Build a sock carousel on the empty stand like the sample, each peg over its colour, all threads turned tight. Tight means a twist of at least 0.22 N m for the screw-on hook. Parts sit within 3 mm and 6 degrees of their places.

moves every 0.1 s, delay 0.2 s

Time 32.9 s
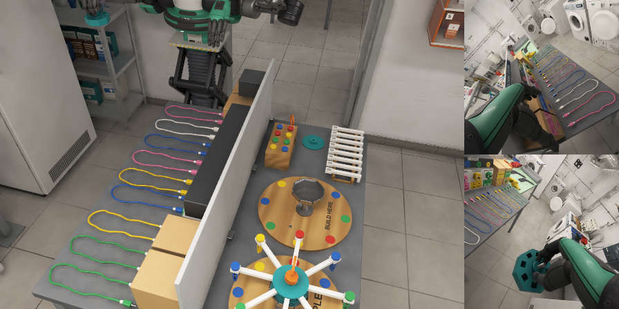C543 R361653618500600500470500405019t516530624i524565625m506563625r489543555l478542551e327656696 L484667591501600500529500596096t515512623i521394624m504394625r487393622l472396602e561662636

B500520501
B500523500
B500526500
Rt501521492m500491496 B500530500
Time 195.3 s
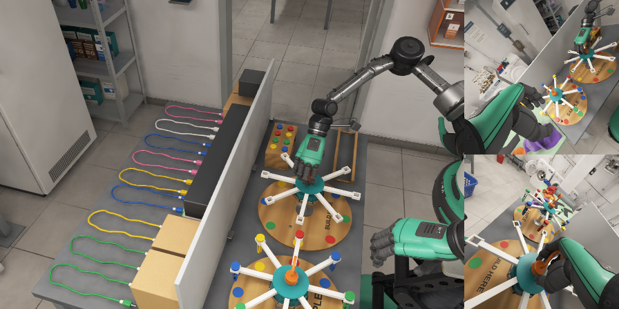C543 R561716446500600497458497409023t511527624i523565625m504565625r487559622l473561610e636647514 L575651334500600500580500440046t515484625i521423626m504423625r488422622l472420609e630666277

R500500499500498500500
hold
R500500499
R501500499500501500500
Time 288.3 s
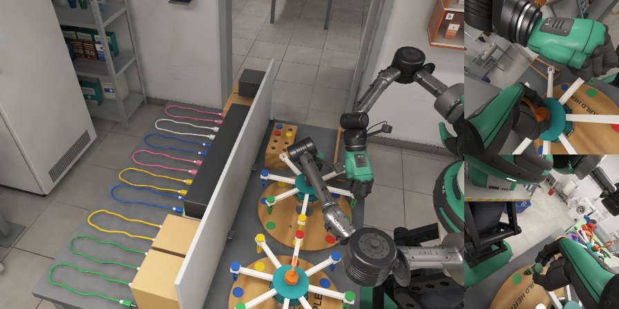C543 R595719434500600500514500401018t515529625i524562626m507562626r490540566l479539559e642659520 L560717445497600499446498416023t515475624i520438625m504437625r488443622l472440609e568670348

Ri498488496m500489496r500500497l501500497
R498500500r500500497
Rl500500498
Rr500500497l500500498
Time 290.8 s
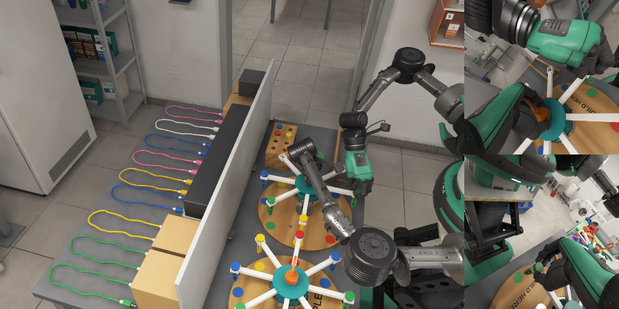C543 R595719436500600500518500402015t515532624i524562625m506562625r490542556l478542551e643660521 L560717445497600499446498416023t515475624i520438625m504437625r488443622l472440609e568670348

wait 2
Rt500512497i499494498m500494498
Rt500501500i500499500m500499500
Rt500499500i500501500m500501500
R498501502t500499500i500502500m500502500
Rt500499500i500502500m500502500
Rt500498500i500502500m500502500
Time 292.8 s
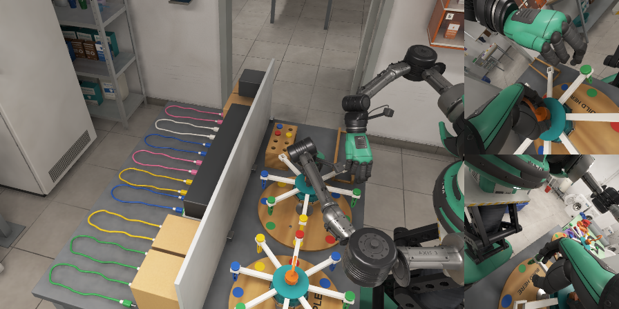C543 R596712449500600500505500400031t515524624i524570626m506570625r490541565l478540558e657660526 L560717445497600500446498416023t516475624i520438625m504437625r488443622l472440609e568670348

R474501558500535499500
R468501554501536499500
R465502551501537500500
R464504549500537500500
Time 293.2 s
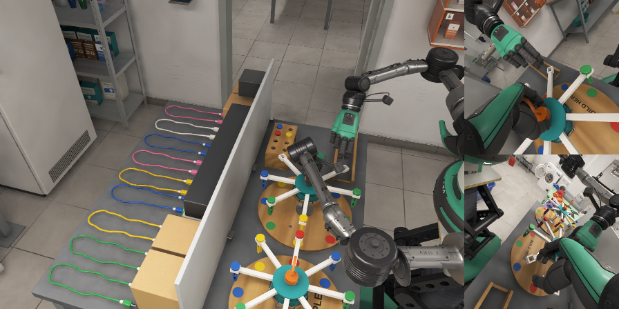C543 R590712474500600499459499409031t515524624i524570626m506570625r490540566l479539560e675664528 L560717445497600500446498416023t516475624i520438625m504437625r488443622l472440609e568670348

R464507548500536500500
R464509548500536500500
R463511549501537500500e487496501
R462513550501537500500e482493500
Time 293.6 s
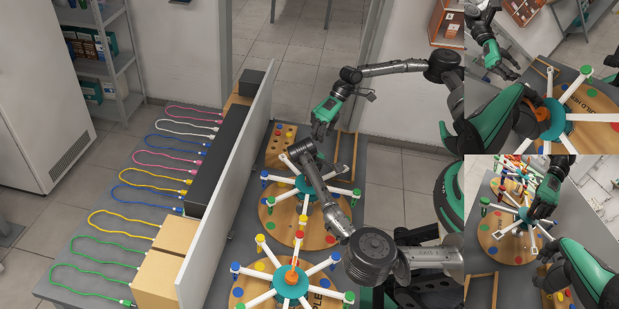C543 R577713495501600499419500441031t515524624i524570626m506570625r490540566l478539560e676665528 L560717445497600499446498416023t515475624i520438625m504437625r488443622l472440609e568670348

R461515550501535501500
R461517551501533501500
R463518548501529500500
R466518543500524500500
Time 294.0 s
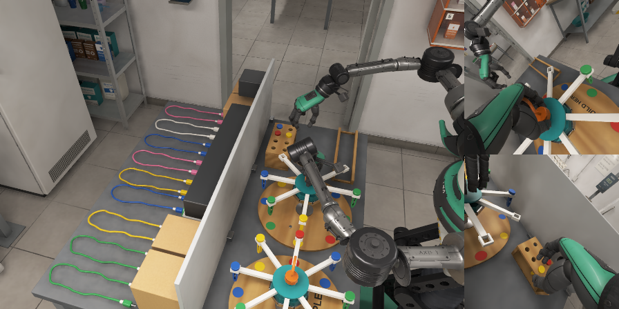C543 R562718515501600499401501489031t515524624i524570626m506570625r490540566l478539560e669663528 L560717445497600500446498416023t515475624i520438625m504437625r488443622l472440609e568670348

R472517534501518501500
R480516524501511501500e478500495
R487512513501505500500
R493506505501502500500
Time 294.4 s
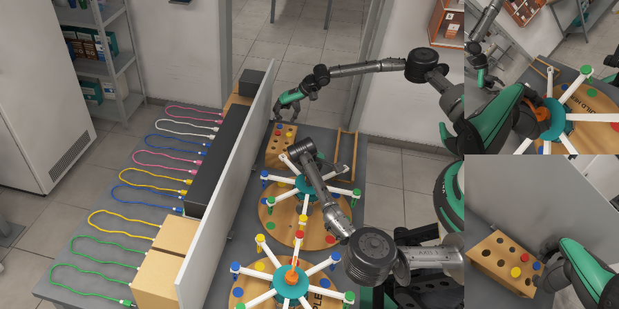C543 R549725533501600499403501524031t515524624i524570626m506570625r490540566l478539560e657663526 L560717445497600499446498416023t515475624i520438625m504437625r488443622l472440609e568670348

hold
R498501500
hold
R497505499
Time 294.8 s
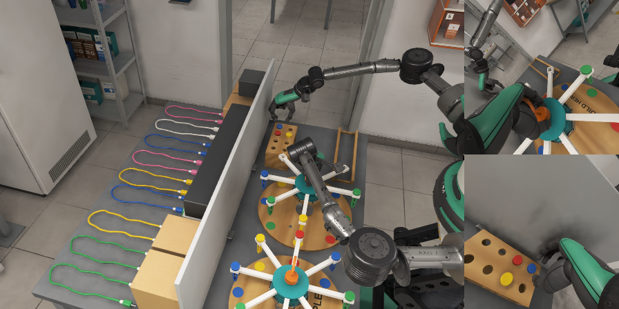C543 R547728537500600499404500529031t515524624i524570626m506570625r490540566l478539560e653663525 L560717445497600499446498416023t515475624i520438625m504437625r488443622l472440609e568670348

R497512498
R498518498
R498520499
R498517500
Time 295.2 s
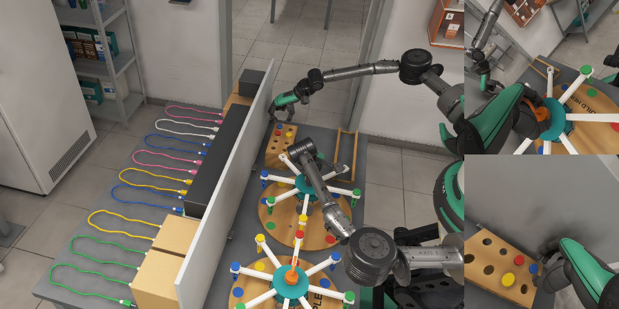C543 R546731536500600500404500529031t515524624i524570626m506570625r490540566l478539560e652663525 L560717445497600500446498416023t515475624i520438625m504437625r488443622l472440609e568670348

hold
R499503501
hold
hold
R499502501500500500500t500504500i500494500m500495500
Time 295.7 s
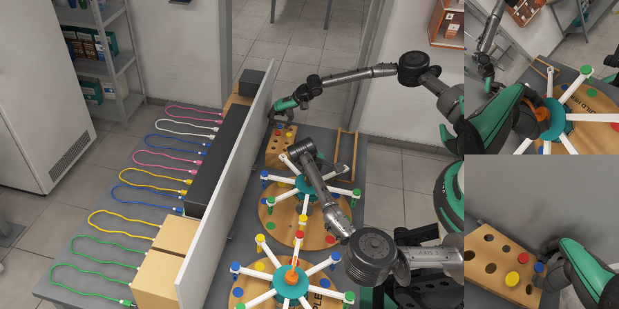C543 R546735536500600500404500529031t515524624i524570626m506570625r490540566l478539560e651665525 L560717445497600500446498416023t515475624i520438625m504437625r488443622l472440609e568670348

hold
Rt500504500i500494500m500495500
Rt500505500i500494500m500495500
Ri500494500m500495500
Rt500505500i500494500m500495500
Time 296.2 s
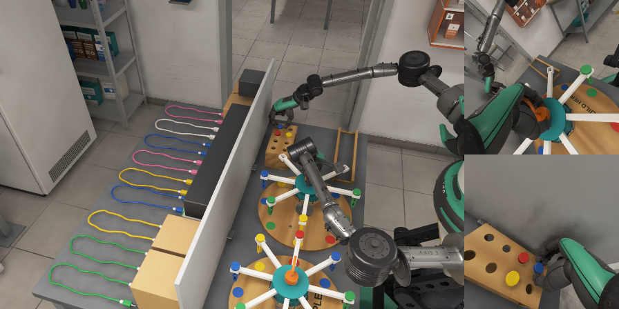C543 R546735536500600500404500529023t515526624i524564626m506565626r490540566l478539560e651665525 L560717445497600499446498416023t515475624i520438625m504437625r488443622l472440609e568670348

Rt500502499i500498499m500499499
Rt501512497i499495498m500495498r500500499l501500499
Rt502521493i498491496m500491495r500500497l501500497
Rt503527490i497488495m500488494
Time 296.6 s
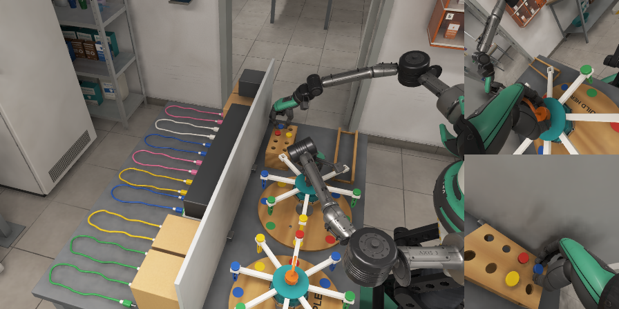C543 R546735536500600500404500529019t515527625i524560626m506562626r490540566l478539560e651665525 L560717445497600499446498416023t515475624i520438625m504437625r488443622l472440609e568670348

R498496501t503526491r500500497l501500497
R498485501m499488495r500500497l501501497
R498469501t502522493i498490497m499489496
R499456500t502518495i499492498m499491497r500500497l500500498e507486501
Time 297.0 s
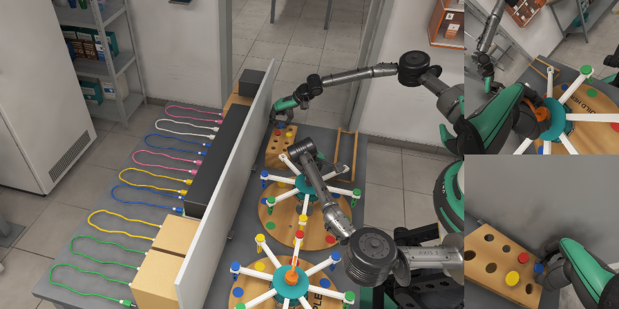C543 R546734536500600500404500529015t515530624i524559625m507561625r490540562l479539556e651665525 L560717445497600499446498416023t515475624i520438625m504437625r488443622l472440609e568670348

R502448494500501500500r500501497l500500498e510481502
R508446485500504500500m499490496l500500498
R517454472500507499500t501519494i498490496m499490495r500501498l500501498
R525468459500511499500t502521493i498489496m500489495r500501498
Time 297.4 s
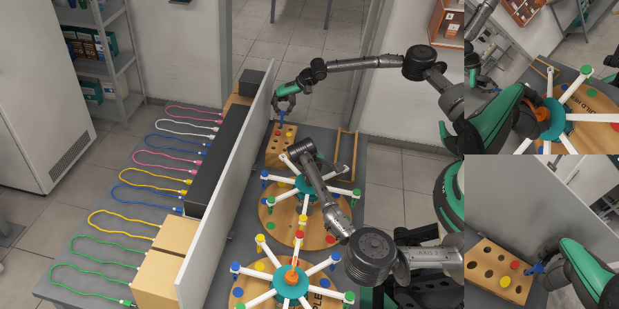C543 R547716534499600500405499530015t515530624i524559626m506562626r490540559l479540553e654660525 L560717445497600499446498416023t515475624i520438625m504437625r488443622l472440609e568670348

R531481449500515499500t502524491i497488495m500488494l500501499
R533486445500517500500t502525490m500487494r499501499l500501499
R533488445499519499500t502525491r499501499
R533489445499520499500l500501499e499488498
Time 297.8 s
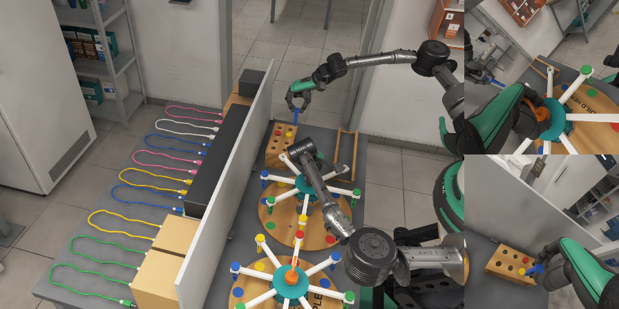C543 R559703517499600501411499546015t515530624i524558625m506561625r490541557l479541552e663656526 L560717445497600499446498416023t515475624i520438625m504437625r488443622l472440609e568670348

R533490444499520499500
R533491444500519499500
R533494444499519498500
R533496444499518498500e470477487
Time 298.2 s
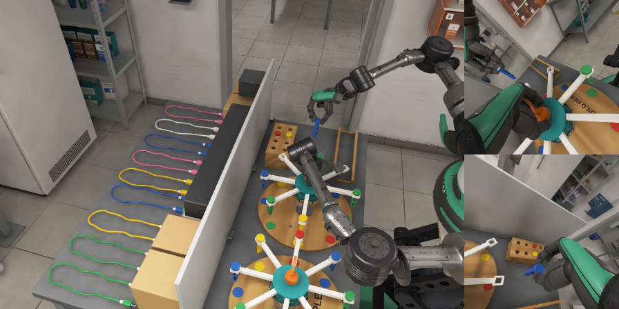C543 R575697491498600501430498571015t515530624i523559625m506561625r490542556l478542551e662651525 L560717445497600499446498416023t515475624i520438625m504437625r488443622l472440609e568670348

R531500446499515498500e467476483
R528505452500512499500e467479482
R521511464500509499500e472484483
R512517478499506499500e481487486
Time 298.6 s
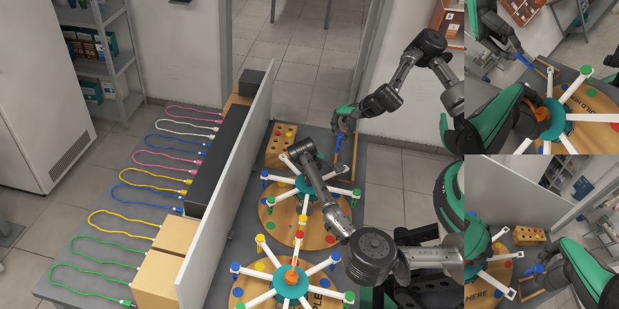C543 R589696470499600501447498585015t515530624i523559625m506561625r490542556l478542551e650642519 L560717445497600499446498416023t515475624i520438625m504437625r488443622l472440609e568670348

R505517490499503498500e490492492
Rt501518494i499492497m499491496r500501499e496496496
R499503500
hold
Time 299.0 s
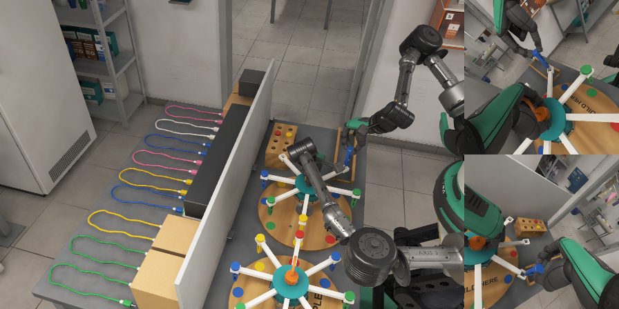C543 R592701464500600501452499588015t515530624i523559625m506561625r490542556l478542551e645639515 L560717445497600499446498416023t515475624i520438625m504437625r488443622l472440609e568670348

hold
R496501500499499499500
R494502499499498499500
R495506500
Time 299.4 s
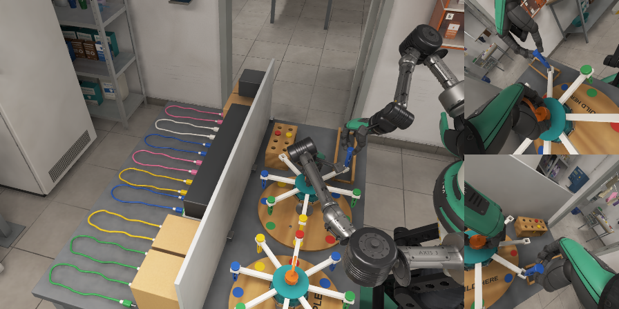C543 R593702464500600501452499588015t515530624i524559625m506561625r490543555l478542550e645639515 L560717445497600499446498416023t515475624i520438625m504437625r488443622l472440609e568670348

R497510500
R498508501
R498504501500499500500
hold
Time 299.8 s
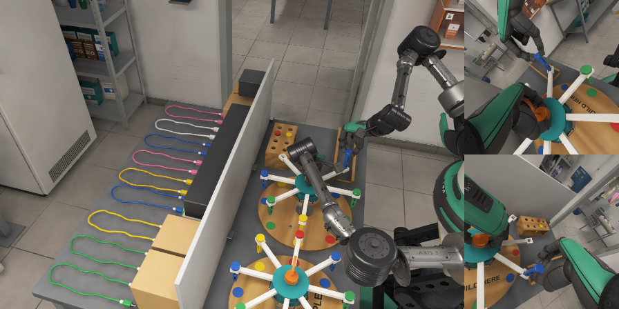C543 R591704463501600500450500587015t515530624i524559625m506561625r490543555l478542550e644640515 L560717445497600499446498416023t515475624i520438625m504437625r488443622l472440609e568670348

hold
R500504501500500501500
R501510501499499503500
R501516501
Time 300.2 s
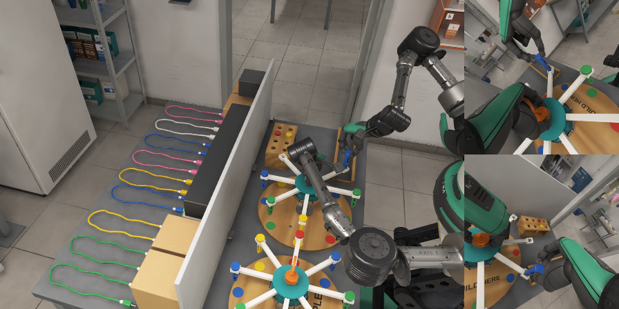C543 R591705464500600500450500586015t515530624i524559625m506561625r490543555l478542550e644640515 L560717445497600499446498416023t515475624i520438625m504437625r488443622l472440609e568670348

R500520501
R499521501t502520493m500489495
R498519501t502523492i498491497m500488495
R498513501t503525491i498489496m500487494
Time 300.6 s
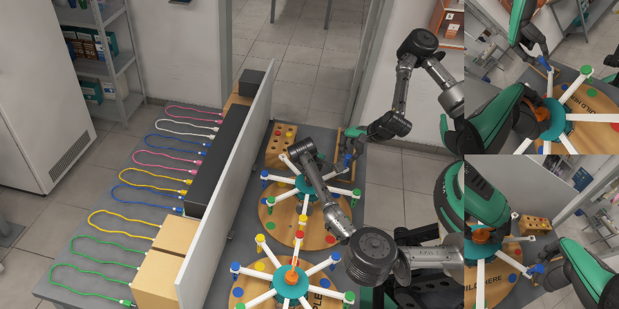C543 R592710464497600499449499586015t514530624i524558625m506561625r490543555l478542550e644642517 L560717445497600500446498416023t515475624i520438625m504437625r488443622l472440609e568670348

hold
hold
hold
R497507500500499499500e497499498
